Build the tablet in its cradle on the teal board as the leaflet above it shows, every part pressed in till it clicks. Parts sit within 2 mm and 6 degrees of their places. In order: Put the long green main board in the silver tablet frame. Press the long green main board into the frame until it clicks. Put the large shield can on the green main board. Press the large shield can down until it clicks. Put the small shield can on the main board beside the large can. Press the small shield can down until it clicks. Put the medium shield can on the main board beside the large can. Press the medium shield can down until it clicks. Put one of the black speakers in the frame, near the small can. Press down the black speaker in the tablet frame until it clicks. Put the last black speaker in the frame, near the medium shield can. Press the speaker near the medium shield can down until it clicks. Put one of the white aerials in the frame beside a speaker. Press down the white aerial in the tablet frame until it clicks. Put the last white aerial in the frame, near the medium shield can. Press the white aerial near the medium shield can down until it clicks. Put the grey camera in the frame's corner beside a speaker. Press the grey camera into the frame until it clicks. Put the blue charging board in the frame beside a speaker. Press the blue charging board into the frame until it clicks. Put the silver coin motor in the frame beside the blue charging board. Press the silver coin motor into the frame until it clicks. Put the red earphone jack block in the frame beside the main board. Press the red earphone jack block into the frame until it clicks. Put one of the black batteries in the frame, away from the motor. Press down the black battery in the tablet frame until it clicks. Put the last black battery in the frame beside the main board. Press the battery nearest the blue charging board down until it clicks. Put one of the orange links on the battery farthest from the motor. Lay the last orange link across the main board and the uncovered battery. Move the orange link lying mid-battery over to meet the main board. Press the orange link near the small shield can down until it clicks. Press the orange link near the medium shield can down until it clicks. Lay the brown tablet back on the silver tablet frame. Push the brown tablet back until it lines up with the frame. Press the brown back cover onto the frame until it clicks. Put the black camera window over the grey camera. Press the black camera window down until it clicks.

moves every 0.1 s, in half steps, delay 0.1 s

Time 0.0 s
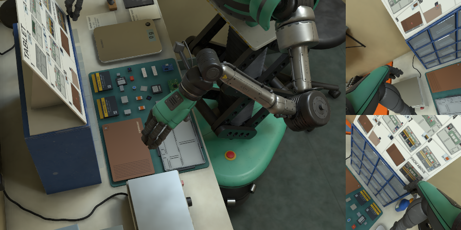C555 R449767527500600501414501448096t515488623i521606624m504606625r487607622l472604602e455755615 L501776431499600500585501552096t515512623i521394624m504394625r487393622l472396602e592777445

hold
Rm500498500
Ri498500500m500481499r500489501l500498501
Ri496500500m500456485r500458494l502476507
Ri495500500m502445462r502437467l506446496
Rm502460457r503450448l507439468
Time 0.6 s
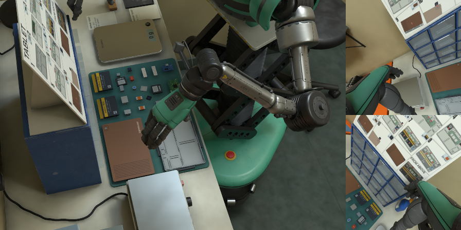C555 R449767527500600501414501448080t515488623i517606624m504560609r488562613l474576609e455755615 L501776431499600500585501552096t515512623i521394624m504394625r487393622l472396602e592777445

Ri498500500m502483470l505462455
Rm501496487l501489465
Rm500499494l500500486
Rm500500495r500501495l501500495
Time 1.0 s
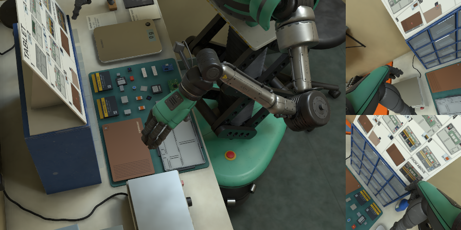C555 R449767527500600501414501448072t515488623i515605624m506543577r490539570l478538563e455755615 L501776431499600500585501552096t515512623i521394624m504394625r487393622l472396602e592777445

Rl501501497 Lt507496501i500497499m500499500
Rr500500498l501500499 Lt537474501i501491496m500491499r500496499
Rr500500499l500501499 Lt558443487i503475486m500478495r499487495l497496497
Lt549419467i505470479m500461483r497472485l494491493
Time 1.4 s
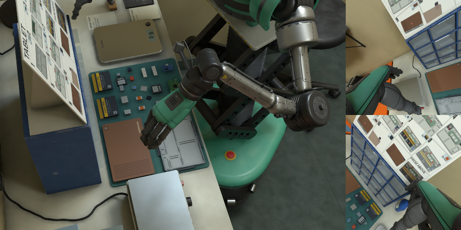C555 R449767527500600501414501448072t515488623i515605624m506544574r490540567l479538561e455755615 L501776431499600500585501552089t553488623i522385620m504383624r487388620l471395602e592777445

Lt509413453i504473478m500465479r496470480l490484486
Lt486440464r496479484l491484485
Lt480469481i501495495m501492492l494492492
Li501498497m501499500r499498498
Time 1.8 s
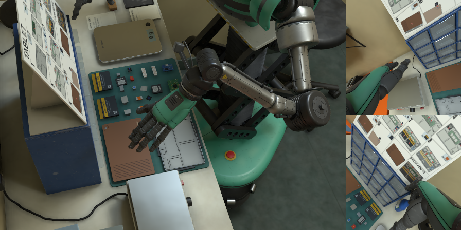C555 R449767527500600501414501448072t515488623i515605624m506544574r490540566l479539560e455755615 L501776431499600500585501552031t563401577i526361603m504348603r483358600l462380590e592777445

Lt494502505i502506505m500525517r501512510l499502501
Lt491511513i502516512m500582518r503556521l503526514
Lt484518516i503518513m501607477r506596495l512566505
Lt477518512i502519510m501578442r507587453l516577471
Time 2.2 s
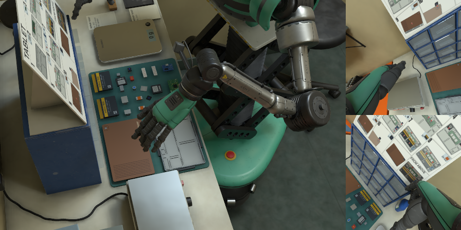C555 R449767527500600501414501448072t515488623i515605624m506544574r490540566l479539560e455755615 L501776431499600500585501552000t550409589i528379617m504431619r489418620l468414606e592777445

Lt484511505i501511504m501529446r501545440l511550452
Lt491506502i500506501
Lt498503500i500501499m500499493r501500491l503499483
Lt500502501r501500498l501499494
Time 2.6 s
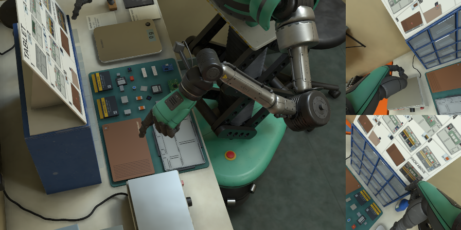C555 R449767527500600501414501448072t515488623i515605624m506544574r490540566l479539560e455755615 L501776431499600500585501552000t533421594i529391622m505460565r490463561l478463558e592777445

Lt500502500m500500499r500500498l500499497 B499502499
Lt500501500r500499497 B498507495
Lt499500500 B496514491
B495520486
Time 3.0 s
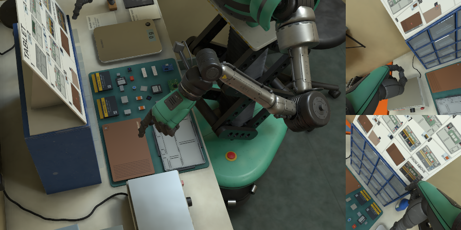C555 R450767527500600500414501449072t515488623i515606624m506544574r490540566l479539560e458755615 L501776430500600500586501551000t533422594i529391621m505459564r490462559l478463555e592777442

B493527482
B491533478
B489539474
B489543470
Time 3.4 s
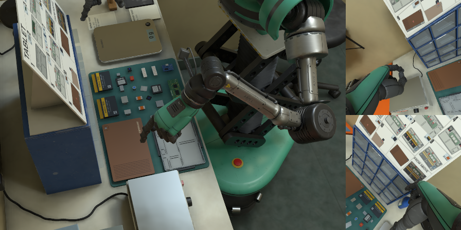C555 R458767524500600501411501455072t515488623i515606624m506544574r490540566l479539560e471755612 L503776424499600500589501545000t532422594i529391621m505459564r490462559l478463555e594777431

L502500499 B488547468
B487550466
B487552465
B487553464
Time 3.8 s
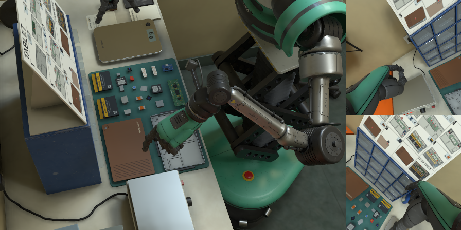C555 R471767519500600501406501465072t515488623i515606624m506544574r490540566l479539560e491755606 L505776414499600500594501535000t532422594i529391621m505459564r490462559l478463555e596777413

B486553464
B486552465
B487550467
B488547468
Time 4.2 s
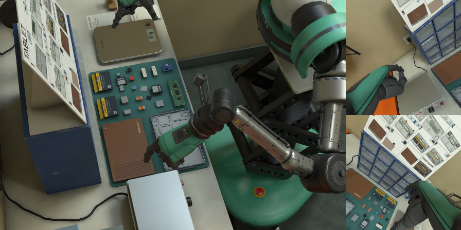C555 R482767513500600501403500474072t515488623i515606624m506544574r490540566l479539560e512755597 L506776406499600500596501526000t532422594i529391621m505459564r490462559l478463555e596777395

B489543471
B490539474
B491533478
B493527481
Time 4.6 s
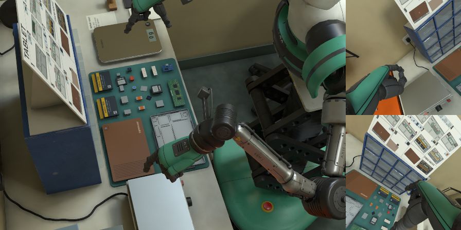C555 R490767508500600501402501482072t515488623i515606624m506544574r490540566l479539560e527755589 L506776399499600500598501519000t532422594i529391621m505459564r490462559l478463555e595777381

B495521486
B496514490
B498507495
hold
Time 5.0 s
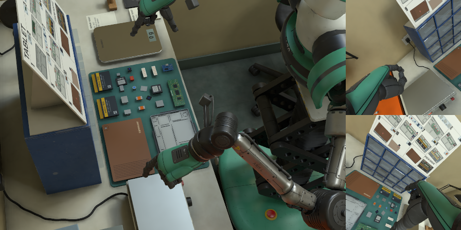C555 R493767505500600501401501485072t515488623i515606624m506544574r490540566l479539560e532755585 L505776396499600500599501516000t532422594i529391621m505459564r490462559l478463555e594777375

hold
hold
hold
R502498499
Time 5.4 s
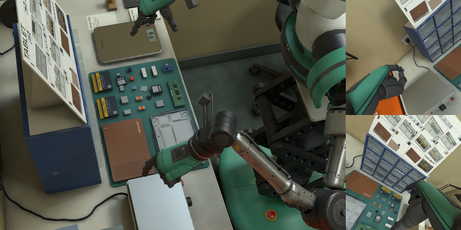C555 R493767506501600501401501485072t515488623i515606624m506544574r490540566l479539560e532755585 L505776397499600500599501516000t532422594i529391621m505459564r490462559l478463555e594777375

hold
hold
hold
R501500498
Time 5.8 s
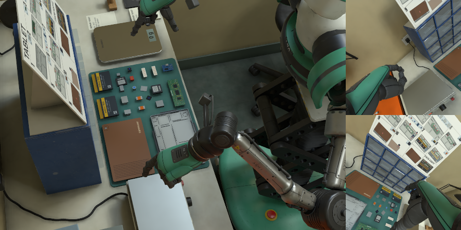C555 R493767506500600501401501485072t515488623i515606624m506544574r490540566l479539560e532755585 L505776397499600500599501516000t532422594i529391621m505459564r490462559l478463555e594777375

R504504493495500496500
R511510484488500492500
R517518476481500486500e506506508
R524522467474500482500e508506510
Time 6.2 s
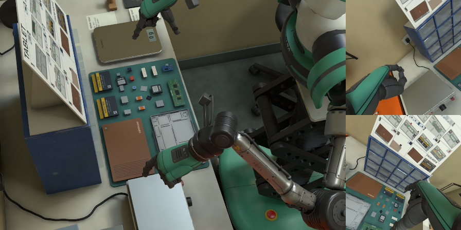C555 R496770501508599490401506485072t515488623i515606624m506544574r490540566l479539560e533756586 L505776397499600500599501516000t532422594i529391621m505459564r490462559l478463555e594777375

R530526458467502476500e509512513
R540528451461504469500e509518511
R549522443455506461500e513518514
R556516439447510450500e516520517
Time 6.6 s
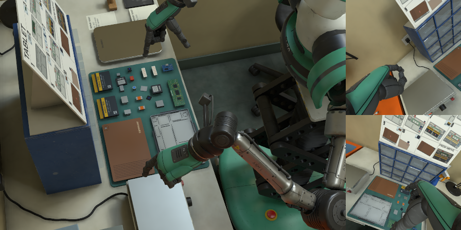C555 R504775491526590466404522484072t515488623i515606624m506544574r490540566l479539560e535759588 L505776397499600500599501516000t532422594i529391621m505459564r490462559l478463555e594777375

R563506438444516441500e518522519
R564492439440522432500e519524520
R560472440436526422500e521524520
R550454445435532412500e523524521
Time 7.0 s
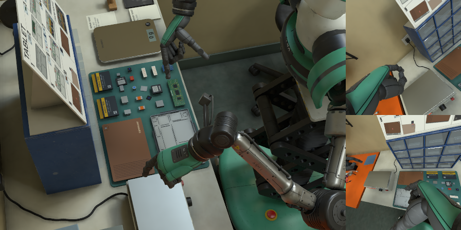C555 R519771476552547428421558480072t515488623i515606624m506544574r490540566l479539560e539764592 L505776397499600500599501516000t532422594i529391621m505459564r490462559l478463555e594777375

R536438454436536400500e524524519
R513428466437538389500e524522519
R488424482439540382500e526522520
R459432499441542374500e526522520
